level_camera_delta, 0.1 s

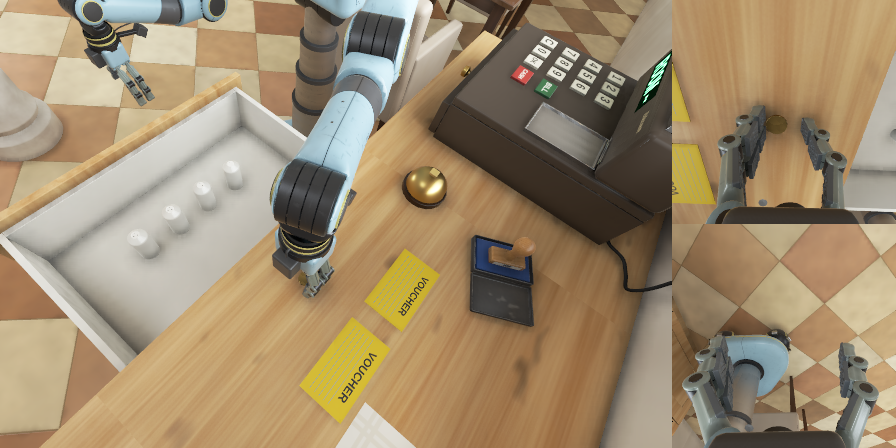R -474 694 750, 3 100 4, -78 0 62, 104. L 11 521 181, 0 100 -2, -79 1 62, 41. Camera 702, 11 88 47, 99 -13 0

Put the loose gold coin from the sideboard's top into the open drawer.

R499500500500500500500 L471507521501500501496
